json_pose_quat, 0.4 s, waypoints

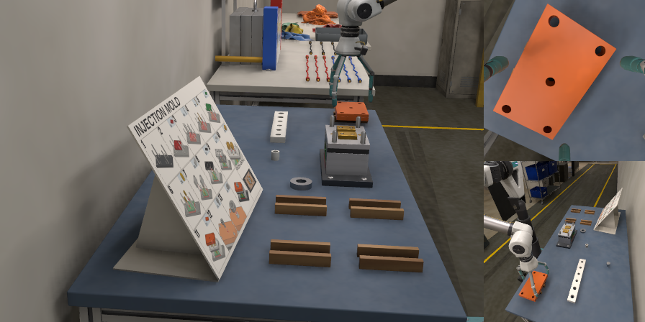R 394 -609 75, 0 0 -100, 100 -6 0, 145, tips 0 -79 200, 68 40 200, -68 40 200. Base. Camera 702 1343 532, 1 -94 -33, -100 -2 1
{"arm": {"position": [0.394, -0.609, 0.075], "rotation": [0.002, -0.728, -0.686, 0.000], "gripper": 0.145, "thumb": [0.000, -0.079, 0.200], "index": [0.068, 0.040, 0.200], "middle": [-0.068, 0.040, 0.200]}, "base": [0.000, 0.000, 0.000]}

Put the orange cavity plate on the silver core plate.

{"arm": {"position": [0.392, -0.612, 0.038], "rotation": [-0.002, -0.737, -0.676, 0.001], "thumb": [0.000, -0.079, 0.199], "index": [0.069, 0.040, 0.200], "middle": [-0.069, 0.040, 0.200]}}
